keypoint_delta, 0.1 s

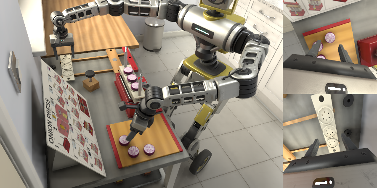R -363 713 1054, 0 100 0, -95 0 -30, 72. L 6 714 566, -34 94 6, 18 0 98, 57. Base. Camera 801, 4 67 74, 100 -6 0

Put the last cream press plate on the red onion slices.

R501518499 L496510500501500501499500502 B500500500
